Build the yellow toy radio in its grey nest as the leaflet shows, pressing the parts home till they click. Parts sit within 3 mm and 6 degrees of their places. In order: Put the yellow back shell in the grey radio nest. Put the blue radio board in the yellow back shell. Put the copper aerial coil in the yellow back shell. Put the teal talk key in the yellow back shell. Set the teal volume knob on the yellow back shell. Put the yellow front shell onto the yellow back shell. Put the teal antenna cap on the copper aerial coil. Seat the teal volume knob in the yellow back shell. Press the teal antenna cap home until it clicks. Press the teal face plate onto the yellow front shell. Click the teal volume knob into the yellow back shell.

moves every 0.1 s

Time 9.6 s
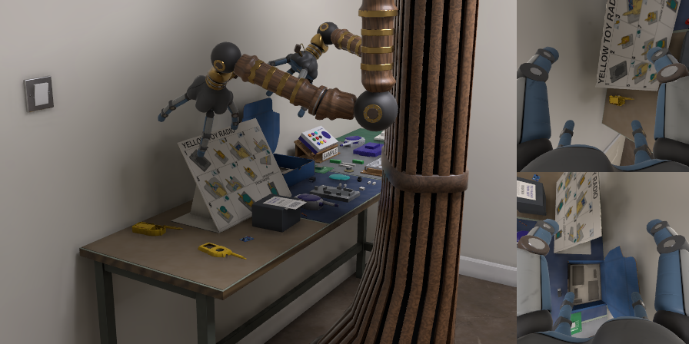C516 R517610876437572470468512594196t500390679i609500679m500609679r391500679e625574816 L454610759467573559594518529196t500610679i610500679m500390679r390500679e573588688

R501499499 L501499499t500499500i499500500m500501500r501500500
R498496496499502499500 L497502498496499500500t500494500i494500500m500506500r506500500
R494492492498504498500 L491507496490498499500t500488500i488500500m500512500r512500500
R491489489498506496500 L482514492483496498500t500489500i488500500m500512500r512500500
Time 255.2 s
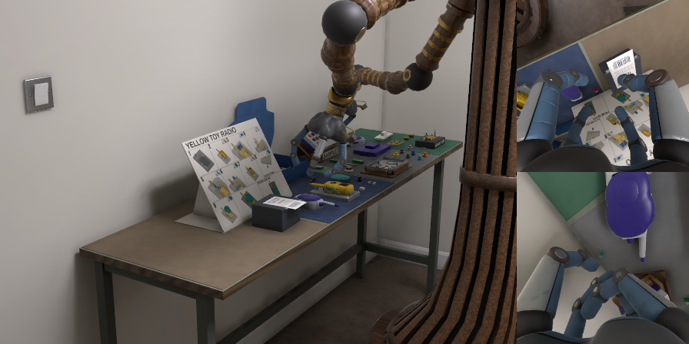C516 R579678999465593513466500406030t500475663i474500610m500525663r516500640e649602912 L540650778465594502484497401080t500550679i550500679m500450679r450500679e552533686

R496512501
R494516501500500501500
R493517501r504500494
R494516501
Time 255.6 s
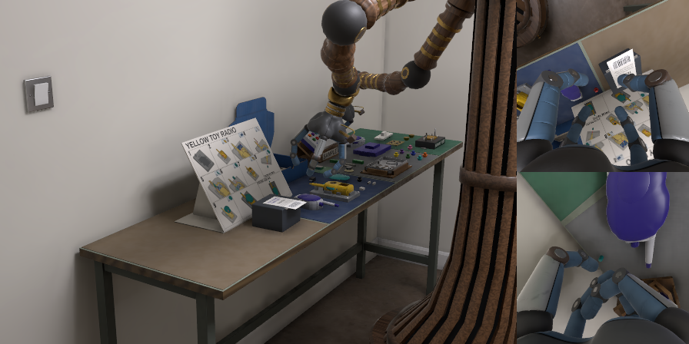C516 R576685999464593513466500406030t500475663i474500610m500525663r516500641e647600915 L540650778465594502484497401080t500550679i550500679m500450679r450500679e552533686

R496513501
R497510501
R498508501
R498508501
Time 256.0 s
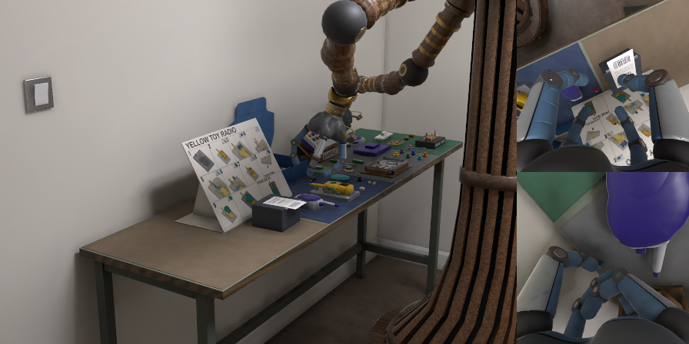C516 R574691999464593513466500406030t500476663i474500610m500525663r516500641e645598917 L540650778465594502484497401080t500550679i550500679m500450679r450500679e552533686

R498506501
R499503500
hold
hold
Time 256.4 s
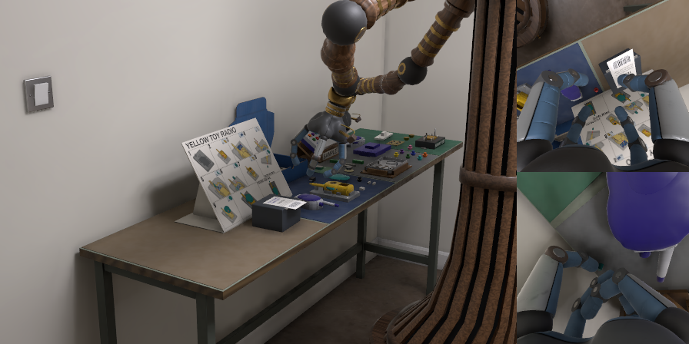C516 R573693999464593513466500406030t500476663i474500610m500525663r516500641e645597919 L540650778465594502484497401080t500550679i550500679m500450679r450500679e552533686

hold
hold
R501499499
R501499498
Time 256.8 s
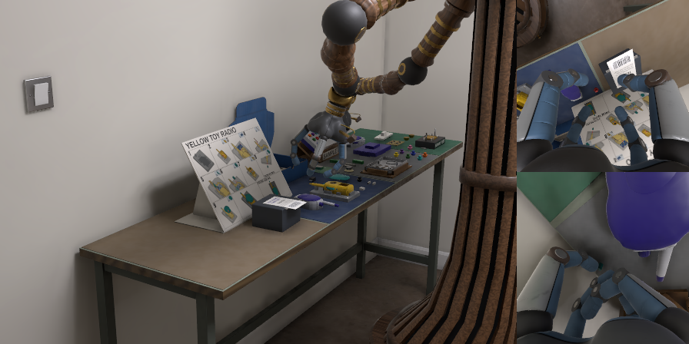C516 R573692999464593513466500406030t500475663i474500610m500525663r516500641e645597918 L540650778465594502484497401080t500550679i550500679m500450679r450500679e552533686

R501499497
hold
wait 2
Rm500497501
hold
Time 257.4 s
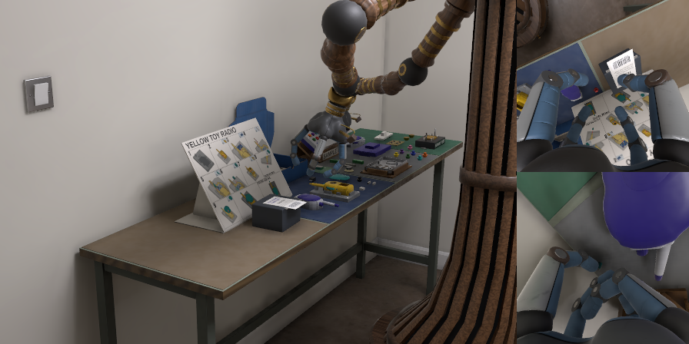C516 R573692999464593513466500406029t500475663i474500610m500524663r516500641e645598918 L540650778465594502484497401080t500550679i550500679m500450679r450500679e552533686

Rm500497501
Rm500497501
Rm500497501
Rm500497500
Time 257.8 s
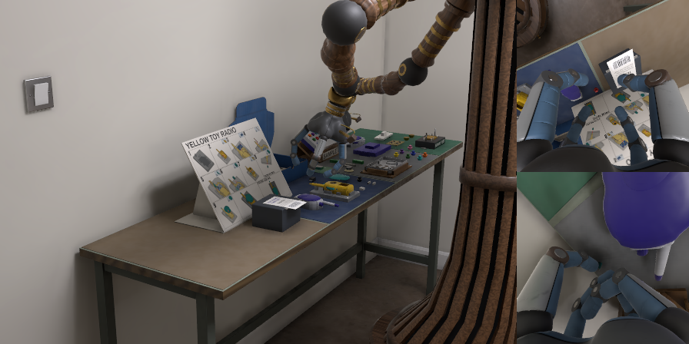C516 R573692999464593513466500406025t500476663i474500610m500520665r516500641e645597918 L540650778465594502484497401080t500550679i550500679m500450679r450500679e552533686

Rm500497500
Rm500497500
Rm500497500
Rm500497500
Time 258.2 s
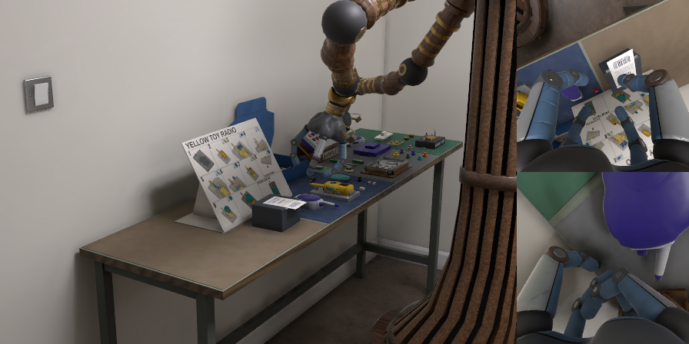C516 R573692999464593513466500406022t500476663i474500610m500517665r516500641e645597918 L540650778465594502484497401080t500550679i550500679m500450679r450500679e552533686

Rm500497500
Rm500497500
Rm500497500
Rm500497500
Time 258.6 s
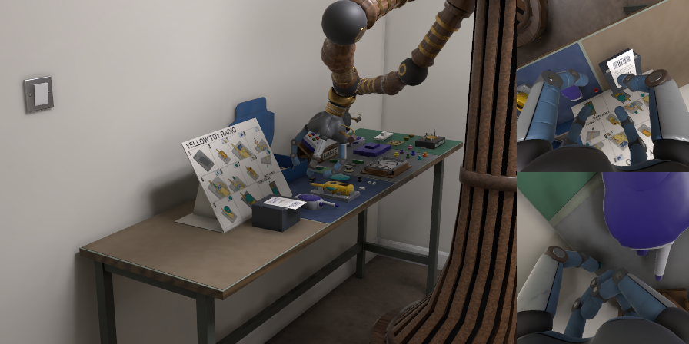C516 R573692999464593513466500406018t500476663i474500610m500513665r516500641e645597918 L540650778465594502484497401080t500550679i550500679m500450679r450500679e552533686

Rm500497500
Rm500497500
Rm500497500
Rm500497500
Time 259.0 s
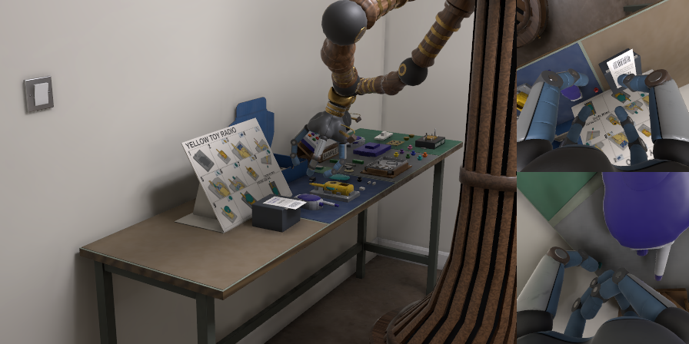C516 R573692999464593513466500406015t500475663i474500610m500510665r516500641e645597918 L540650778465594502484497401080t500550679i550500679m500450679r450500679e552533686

Rm500497500
Rm500497500
Rm500497500
Rm500497500
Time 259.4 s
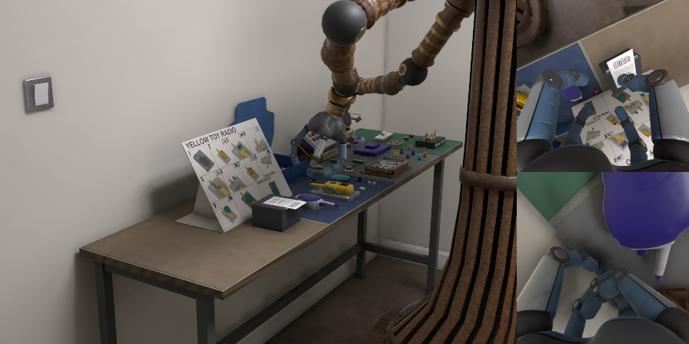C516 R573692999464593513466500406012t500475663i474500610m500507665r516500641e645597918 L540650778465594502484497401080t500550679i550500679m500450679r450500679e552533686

Rm500497500
Rm500497500
Rm500497500
Rm500497500
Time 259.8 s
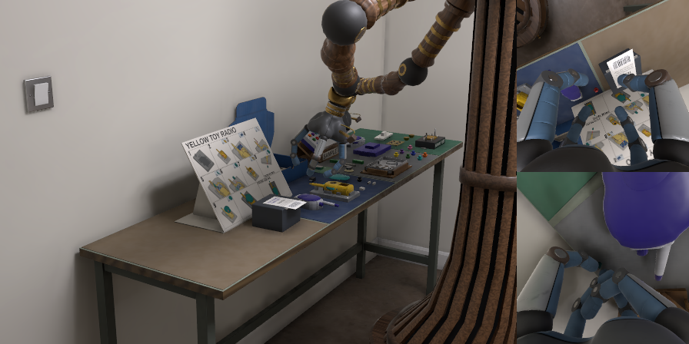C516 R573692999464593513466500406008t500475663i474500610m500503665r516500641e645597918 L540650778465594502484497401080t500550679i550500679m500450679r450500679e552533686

Rm500497500
Rm500497500
Rm500497500
Rm500496499
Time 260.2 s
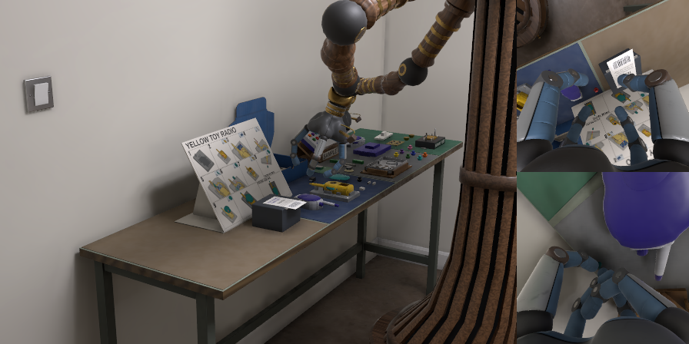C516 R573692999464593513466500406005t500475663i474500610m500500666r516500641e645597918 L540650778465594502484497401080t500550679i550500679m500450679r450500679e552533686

Rm500495498
Rm500495497
Rm501494496
hold
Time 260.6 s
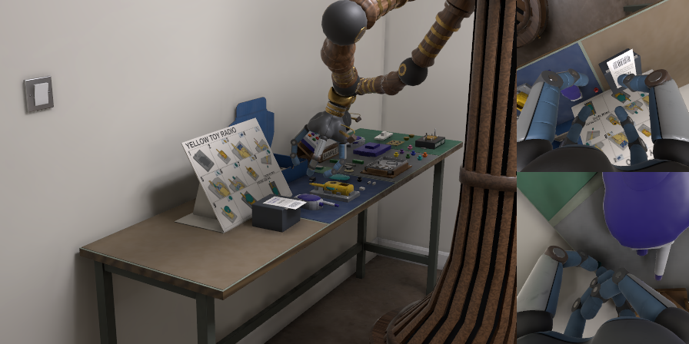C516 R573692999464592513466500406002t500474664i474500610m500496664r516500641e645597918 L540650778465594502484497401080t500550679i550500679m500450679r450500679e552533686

Rt500501499m500497497
hold
hold
hold
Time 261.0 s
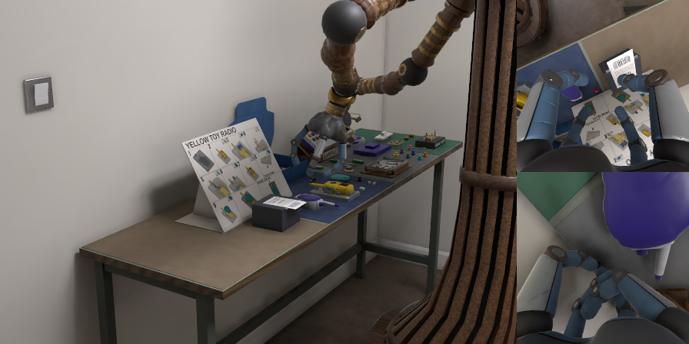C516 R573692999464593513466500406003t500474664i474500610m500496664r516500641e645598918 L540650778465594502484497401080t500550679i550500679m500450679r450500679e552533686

hold
R501495500
R502490500
R503487500
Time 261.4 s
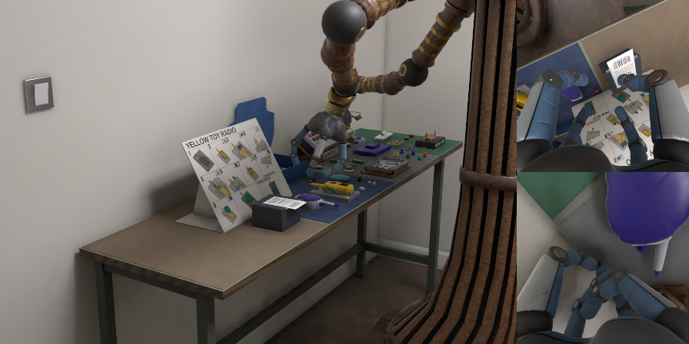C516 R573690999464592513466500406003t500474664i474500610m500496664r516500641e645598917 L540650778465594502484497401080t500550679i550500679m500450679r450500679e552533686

R504487500
R503492500
R502497501
hold
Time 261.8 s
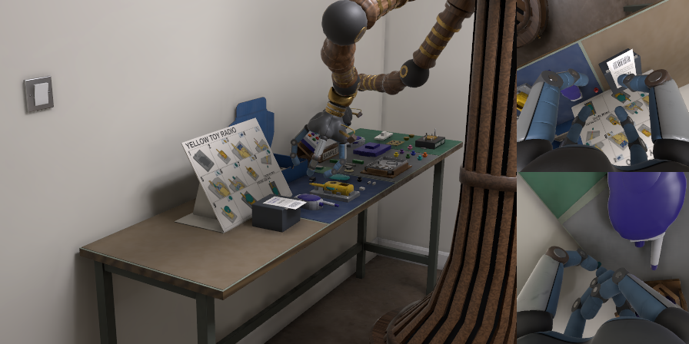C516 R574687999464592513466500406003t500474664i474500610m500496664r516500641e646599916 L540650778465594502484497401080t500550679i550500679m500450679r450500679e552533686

hold
R502493499 L501500504499505500500e496502504
R504486498 L502501507497510501500e492503507
R507482494502502500500 L502501508497512501500e492503508
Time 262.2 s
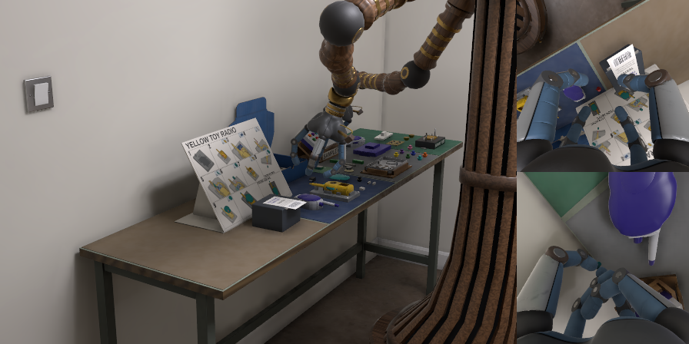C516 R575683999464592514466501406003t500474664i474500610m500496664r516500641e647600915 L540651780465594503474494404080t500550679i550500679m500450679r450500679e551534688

R510479489504503499500 L501501508497512501500e493503507
R514477478507505499500 L501501508497512501500e492503508
R517474469509507499500 L502500508497511501500e492503508
R517475459508507500500 L502500508497511501500e492502507
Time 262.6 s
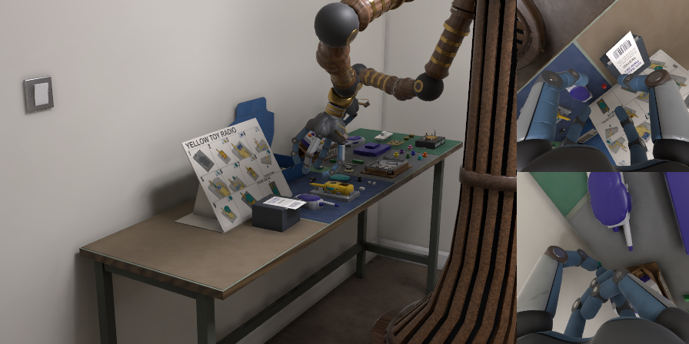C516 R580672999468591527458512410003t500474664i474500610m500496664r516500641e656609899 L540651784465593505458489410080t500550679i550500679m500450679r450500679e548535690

R515477451505507500500 L502501508497512500500e491501509
R510484446502505500500 L501501509497513500500e491501510
R504490443500503501500 L501501509496513501500e490501509
R501495442497502502500 L501501510496512501500e489501510
